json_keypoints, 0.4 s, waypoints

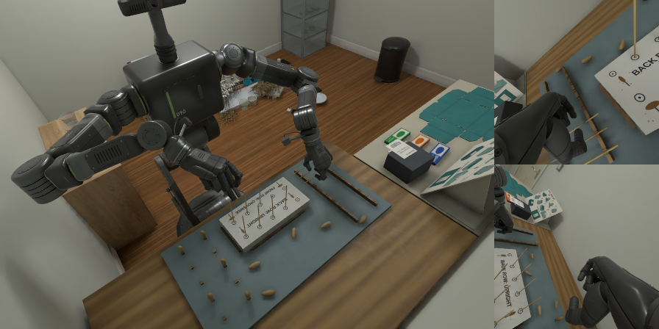R 490 -120 297, 33 5 -94, 74 61 29, 19, tips 16 23 106, 17 70 107, 6 44 74, -10 40 66, -21 39 59. L 457 252 49, -17 0 -99, -98 1 17, 11, tips 17 -28 107, 17 -66 108, 6 -43 74, -9 -40 66, -22 -39 59. Base. Camera 929 -308 878, -59 35 -72, 60 80 -10
{"right": {"points": [450.3, -125.7, 410.3, 475.5, -131.4, 291.5, 504.1, -107.7, 302.8], "thumb": [16.5, 23.1, 106.1], "index": [17.0, 70.1, 107.4], "middle": [6.2, 43.6, 74.4], "ring": [-10.1, 40.0, 65.7], "little": [-21.2, 39.4, 59.3]}, "left": {"points": [477.3, 252.0, 166.9, 441.3, 251.7, 51.4, 471.9, 251.4, 46.0], "thumb": [17.3, -28.4, 106.5], "index": [17.4, -65.7, 107.9], "middle": [6.2, -43.2, 73.7], "ring": [-9.4, -40.0, 65.6], "little": [-21.6, -39.2, 59.3]}, "base": [0.0, 0.0, 0.000]}

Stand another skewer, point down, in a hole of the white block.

{"right": {"points": [450.1, -125.8, 410.5, 474.9, -131.7, 291.6, 504.1, -107.6, 303.1], "thumb": [16.5, 22.6, 105.9], "index": [16.2, 70.2, 107.4], "middle": [6.2, 43.6, 74.3], "ring": [-10.1, 40.1, 65.5], "little": [-20.9, 39.5, 59.3]}, "left": {"points": [477.7, 250.7, 165.1, 441.5, 251.2, 49.6, 472.1, 250.9, 44.2], "thumb": [16.8, -28.0, 107.1], "index": [17.2, -65.2, 107.8], "middle": [6.1, -43.1, 73.1], "ring": [-9.4, -39.9, 65.3], "little": [-21.0, -39.2, 59.2]}}
